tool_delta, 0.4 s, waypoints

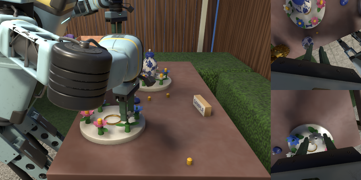R -29 369 648, 0 100 0, -35 0 -94, 49. L -97 206 1164, -1 100 0, -67 -1 -74, 22. Base. Camera 461, 0 40 92, 100 1 0

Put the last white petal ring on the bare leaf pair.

R500500510500500500498 L500500500 B500500500
